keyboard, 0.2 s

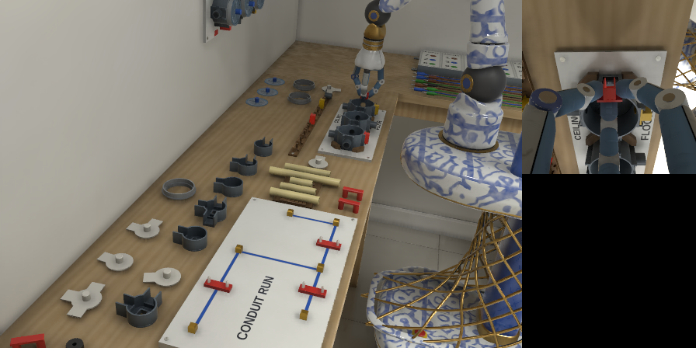R 351 588 1598, 0 100 8, 66 5 -75, 9, tips 0 -14 146, 14 7 146, -7 4 145. Base. Camera 655, 2 49 87, 100 -5 0

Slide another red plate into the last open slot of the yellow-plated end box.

> f1 z3 thumb 0 -2 0 index 2 1 0 middle -2 0 0
